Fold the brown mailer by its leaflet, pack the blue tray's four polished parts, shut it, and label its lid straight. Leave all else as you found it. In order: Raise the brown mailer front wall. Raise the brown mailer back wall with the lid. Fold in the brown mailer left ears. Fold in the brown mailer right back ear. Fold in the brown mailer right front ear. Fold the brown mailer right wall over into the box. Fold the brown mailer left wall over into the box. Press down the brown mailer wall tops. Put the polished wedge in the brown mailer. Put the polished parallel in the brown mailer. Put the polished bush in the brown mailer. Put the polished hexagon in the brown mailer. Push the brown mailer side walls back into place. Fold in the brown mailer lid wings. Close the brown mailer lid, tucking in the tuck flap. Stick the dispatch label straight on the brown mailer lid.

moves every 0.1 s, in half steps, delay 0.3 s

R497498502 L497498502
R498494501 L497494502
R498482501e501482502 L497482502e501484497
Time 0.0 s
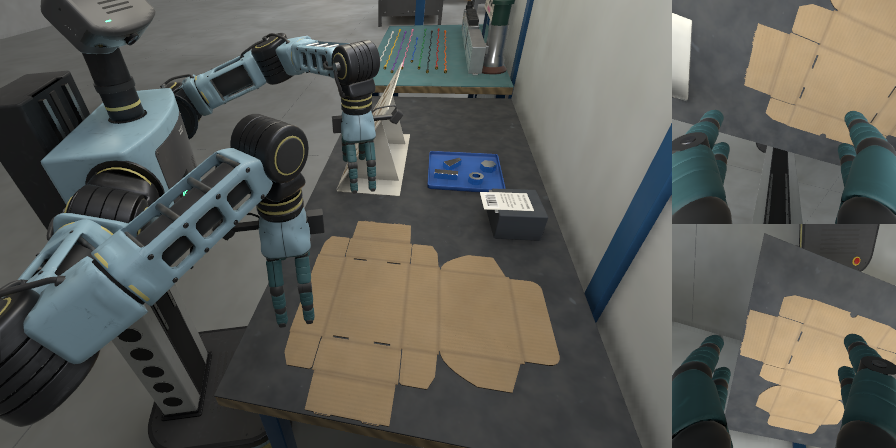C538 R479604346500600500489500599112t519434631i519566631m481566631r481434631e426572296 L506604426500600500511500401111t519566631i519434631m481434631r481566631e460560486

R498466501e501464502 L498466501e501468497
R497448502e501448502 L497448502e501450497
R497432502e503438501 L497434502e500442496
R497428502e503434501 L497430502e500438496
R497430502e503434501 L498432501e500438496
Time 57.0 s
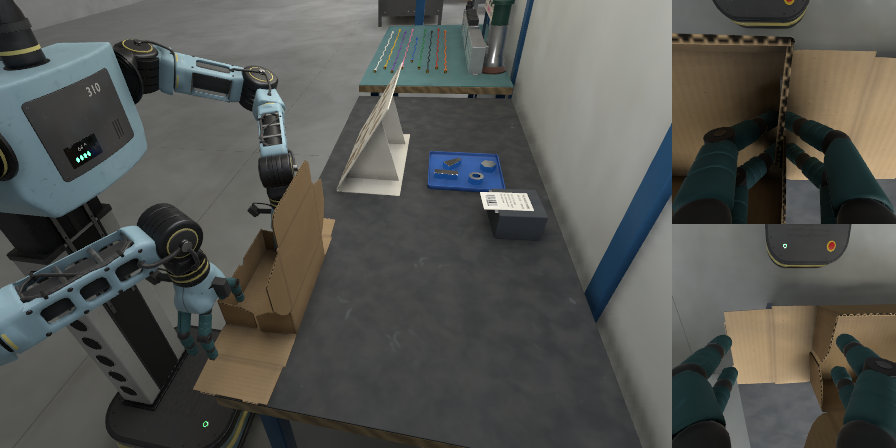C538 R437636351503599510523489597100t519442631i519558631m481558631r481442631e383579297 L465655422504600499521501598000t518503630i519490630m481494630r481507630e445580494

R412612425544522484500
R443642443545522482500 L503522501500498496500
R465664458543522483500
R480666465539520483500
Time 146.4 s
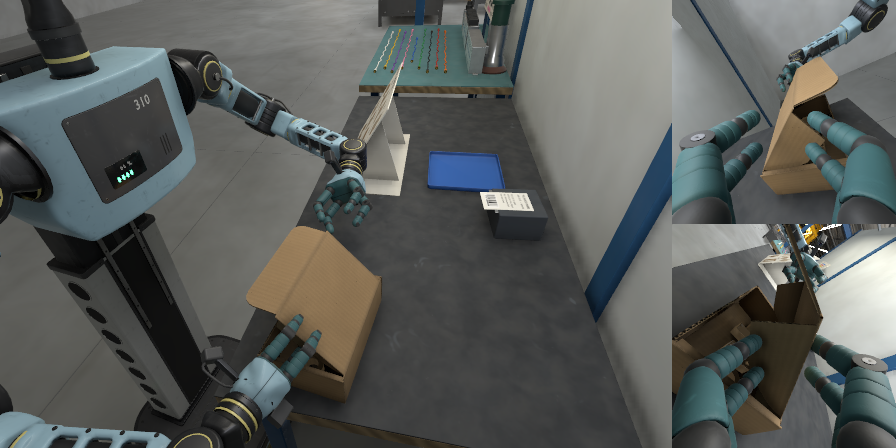C538 R478628337541518589555417491042t519471631i519529631m481529631r481471631e379609297 L494615399481513403410537522044t518530631i519470631m481470631r481531631e444601500

L448490415520508528500
Rt500501500 L450510407505504502500
L458520429494502481500
L471522461488500466500e491520489
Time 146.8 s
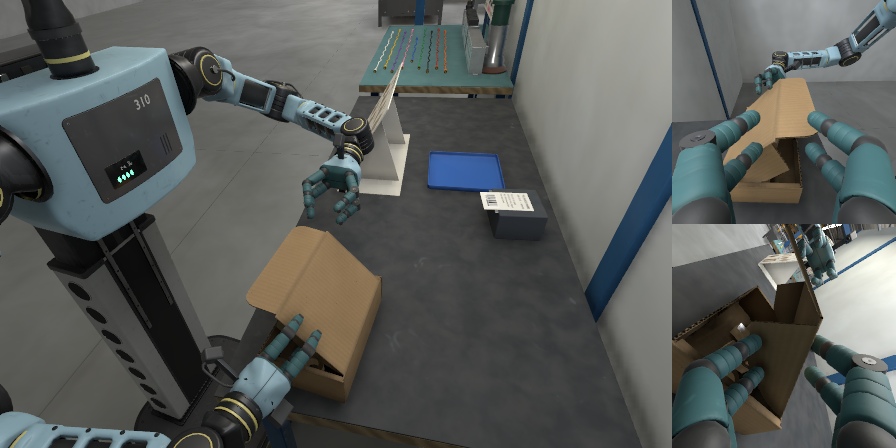C538 R478628337541518589555417491042t519471631i519529631m481529631r481471631e379609297 L488607394466525409406494534044t518530631i519469631m481470631r481531631e454592501

L481530486480500447500e475516505
L489536497474500434500e466518510
L503546496479500445500r500499500
Ri500497499 L514548492488500466500
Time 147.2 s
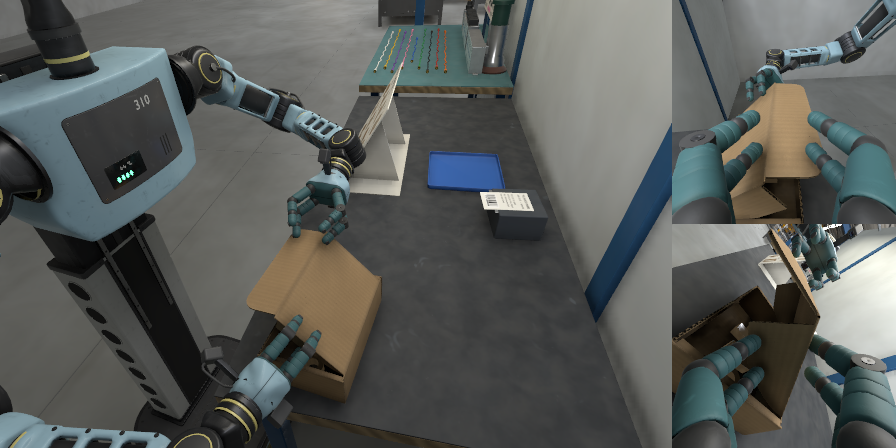C538 R477628337541518589555417492041t519471631i519528631m481529631r481471631e379609297 L482610383467526409406503535044t518530631i519469631m481470631r481531631e457597496

L518538492
Ri500499500
Lr500497501
Rt499502500i500502500
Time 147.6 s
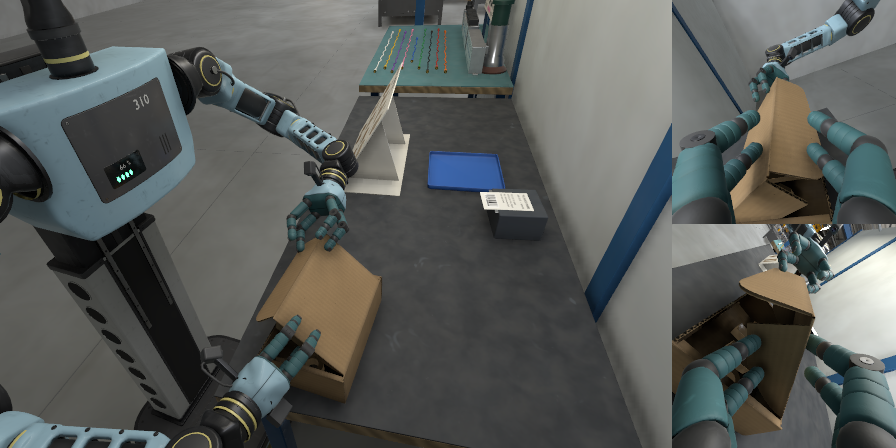C538 R477628337541518589554417492039t519471631i519526631m481529631r481471631e379610297 L482616383473524407411531534044t518530631i519469631m481470631r481532631e453600496

Ri500503501
Lr500497500
R496500497503502498500
R479502479527520492500t500502501i500502500 L499502498499498498500
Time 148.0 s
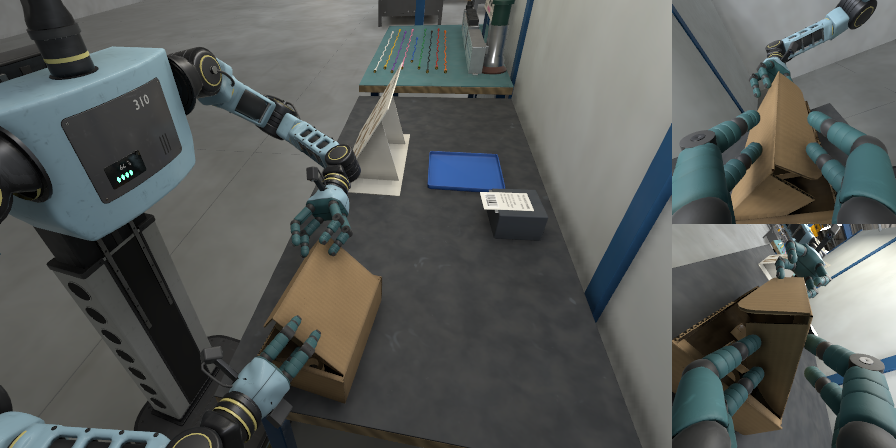C538 R477628337541518589554417492039t518471631i519526631m481529631r481471631e379610297 L483618382474525407412533534044t518530631i519469631m481469631r481531631e453601495

R460504454552536487500i500501500 L498504497
R455500424556540489500t501502500 L498508497500498500500m500500501r500497500
R461490405545532498500t501501500 L498512497500498500500
R480484408526518510500e480488488 L496524497499498498500
R498480419514504522500t500499500 L495534498496498493500r500497499
